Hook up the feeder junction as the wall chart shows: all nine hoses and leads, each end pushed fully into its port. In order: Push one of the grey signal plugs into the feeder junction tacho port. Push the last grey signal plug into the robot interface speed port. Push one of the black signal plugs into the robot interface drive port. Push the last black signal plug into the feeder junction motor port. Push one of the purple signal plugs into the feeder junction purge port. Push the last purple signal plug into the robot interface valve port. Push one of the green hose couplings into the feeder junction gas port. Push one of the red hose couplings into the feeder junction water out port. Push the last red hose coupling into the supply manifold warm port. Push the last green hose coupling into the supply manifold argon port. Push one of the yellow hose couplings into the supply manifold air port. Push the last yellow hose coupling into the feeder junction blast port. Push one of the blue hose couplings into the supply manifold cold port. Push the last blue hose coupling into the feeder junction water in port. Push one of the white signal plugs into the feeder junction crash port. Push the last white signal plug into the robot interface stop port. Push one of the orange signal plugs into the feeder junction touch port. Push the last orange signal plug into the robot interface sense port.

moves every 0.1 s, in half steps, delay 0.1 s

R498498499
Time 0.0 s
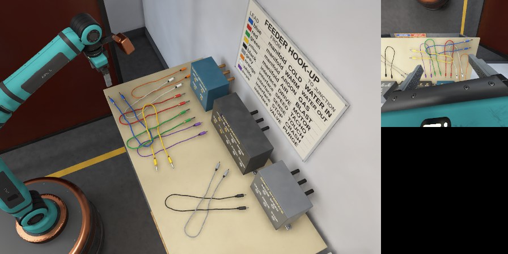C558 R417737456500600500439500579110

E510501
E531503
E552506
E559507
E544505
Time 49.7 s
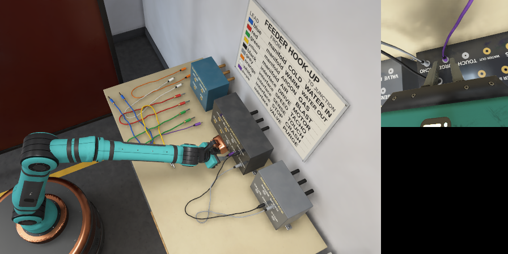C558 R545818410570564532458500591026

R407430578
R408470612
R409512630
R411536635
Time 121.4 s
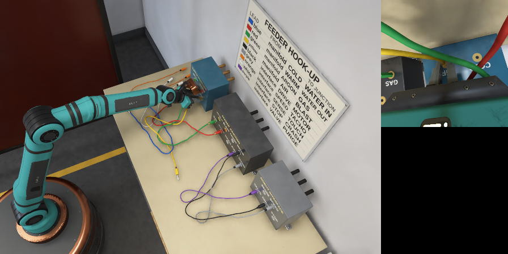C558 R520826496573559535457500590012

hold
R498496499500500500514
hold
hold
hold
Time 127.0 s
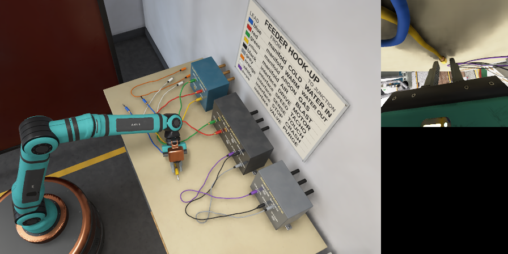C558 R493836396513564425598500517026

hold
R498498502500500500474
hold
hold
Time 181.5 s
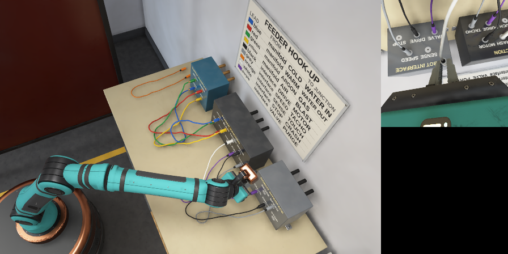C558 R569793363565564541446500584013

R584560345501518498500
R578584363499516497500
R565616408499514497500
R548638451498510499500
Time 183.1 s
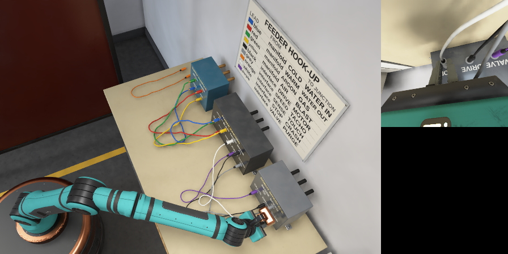C558 R588825336570564532458500591013

hold
R499494502
R503494504
R506494507
R509496509
R510496507
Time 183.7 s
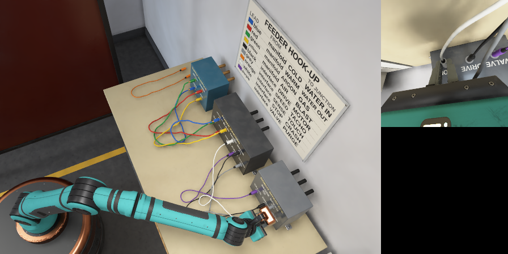C558 R589825336570564532458500591013

R512496508
R510494507
R512496508
R512496508
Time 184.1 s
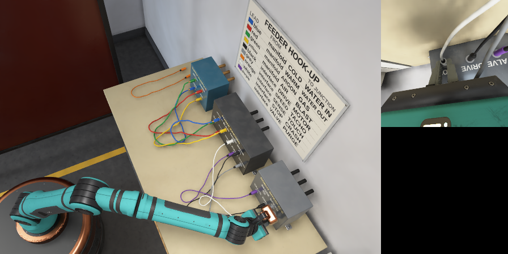C558 R591825337570564532458500591013

R514496509
R514496509
R515496509501500498500
R515496509
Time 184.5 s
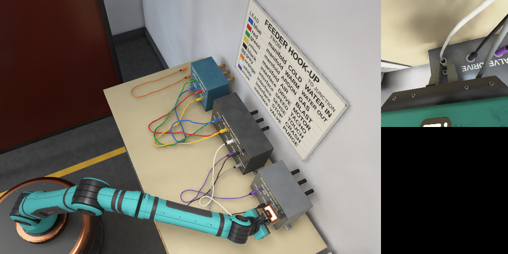C558 R592825337569565532458500591013

hold
R505496504
R503496504
R499496502
R496496500
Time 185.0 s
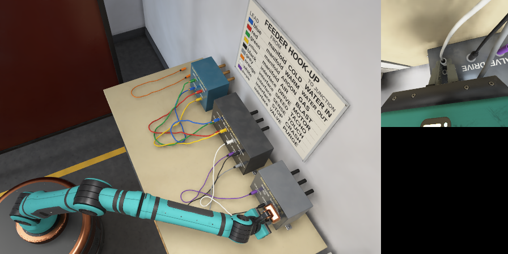C558 R593825338569565532458500591013

R494496499
hold
hold
hold
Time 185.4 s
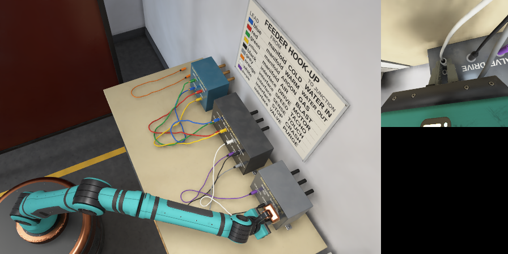C558 R593825338570564532458500591013

R495494502500498500514
hold
hold
hold
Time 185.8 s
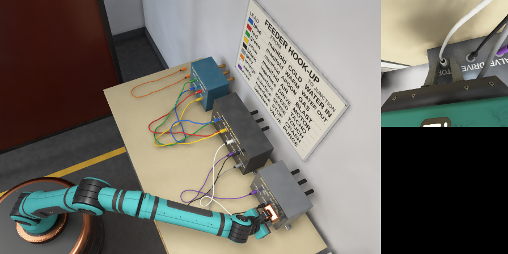C558 R593825338570564533458500591027

R484492492
R462486482
R433462468
R409428459
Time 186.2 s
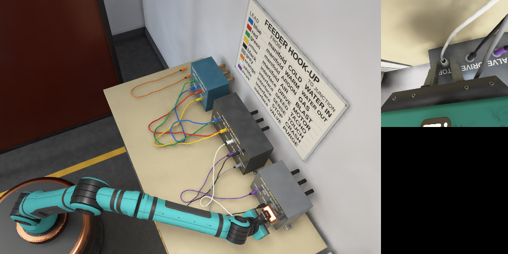C558 R590824337570564533457500590027

R401396467
R409370486
R420378533
R428414592499498502500
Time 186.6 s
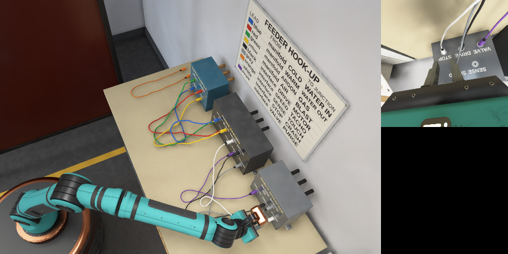C558 R576809332570563533457500590027

R430452639499496502500
R430480666
R430494675500496500500
R429498677500496500500
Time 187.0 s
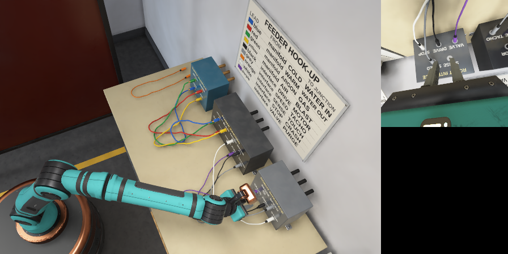C558 R566801352569564534456500590027

R429498677502494501500
R428498676
R427498676500494500500
R425496677500494500500
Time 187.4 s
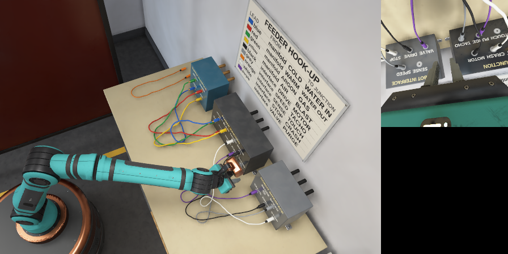C558 R555802380568564535454500589027

R426496678500494500503
R424494677500494500500
R425496678500494500500
R423494677500494500500
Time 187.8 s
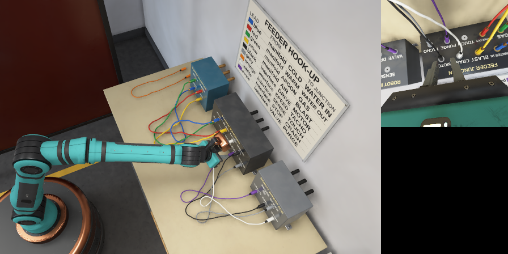C558 R544802407568564537452500588030

R424496677502494501503
R423494677502494501500
R423496677502494501500
R424494678500494500500
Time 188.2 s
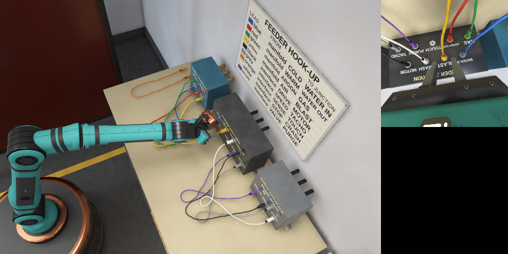C558 R533802435566564539449500586033

R424494676500494500500
R424494676500494500500
R425496677500494500500
R424496679500494500500
